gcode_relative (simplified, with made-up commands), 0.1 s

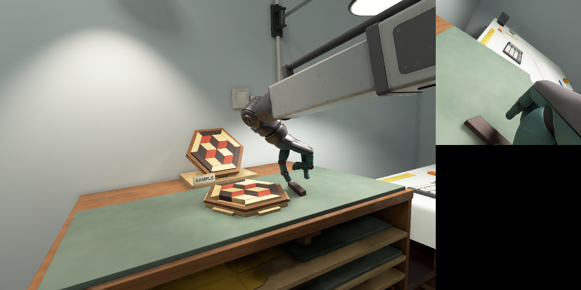R 671 -200 888, -1 -5 -100, -48 -88 5, 22, tips 15 19 122, 15 76 123, 6 36 87, -9 31 79, -18 32 70. Base. Camera 269 353 1077, 82 -56 -13, -57 -82 -6

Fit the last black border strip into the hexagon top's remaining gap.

G91 G1 X0.0 Y0.0 Z0.0 A0.0 B-0.1 C-1.5 S21.9
